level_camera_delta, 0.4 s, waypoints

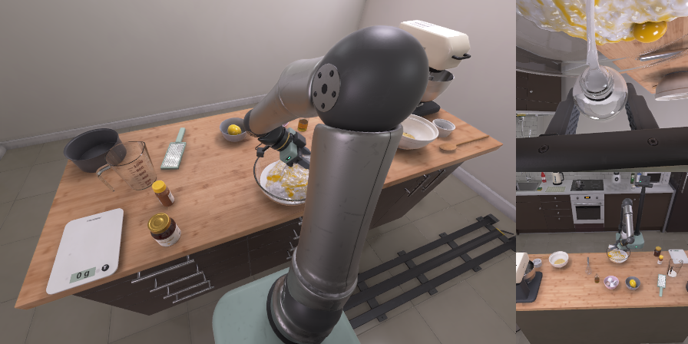R 172 464 444, 78 63 -5, 7 0 100, 45. Base. Camera 611, 0 76 65, 100 0 0

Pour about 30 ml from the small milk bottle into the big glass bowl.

R500498500500500497490
